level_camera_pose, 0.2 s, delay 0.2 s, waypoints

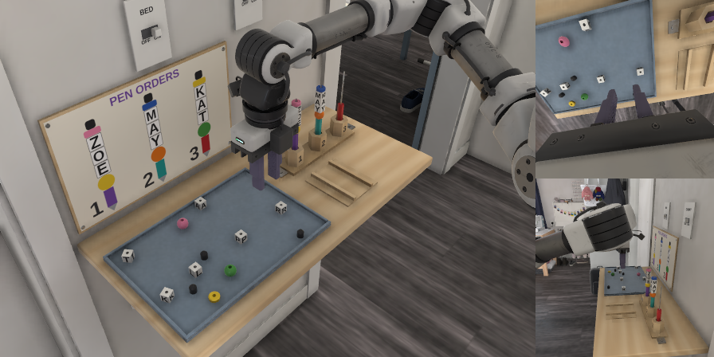R -5 554 658, 0 100 0, 68 -1 74, 29. Camera 670, 0 65 76, 100 1 0
R499638414500600500568499574029

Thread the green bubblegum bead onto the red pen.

R488648392500600500565500576029
